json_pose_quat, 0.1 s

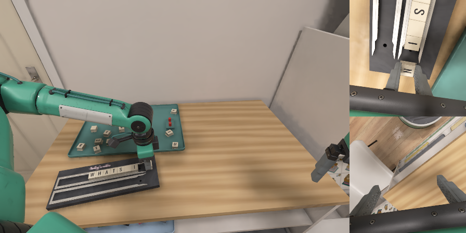R 454 -212 230, 0 0 -100, 0 100 0, 110. L 441 289 45, 0 0 -100, 79 61 0, 25. Base. Head 25 38. Camera 133 37 555, 72 33 -61, 42 -91 0
{"right": {"position": [0.454, -0.212, 0.230], "rotation": [0.001, 0.000, -1.000, 0.000], "gripper": 0.110}, "left": {"position": [0.441, 0.289, 0.045], "rotation": [0.001, 0.441, 0.897, -0.001], "gripper": 0.025}, "base": [0.000, 0.000, 0.000], "head": [0.435, 0.655]}

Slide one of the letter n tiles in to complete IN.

{"right": {"position": [0.454, -0.212, 0.231]}, "left": {"position": [0.434, 0.298, 0.037], "gripper": 0.000}, "head": [0.433, 0.655]}
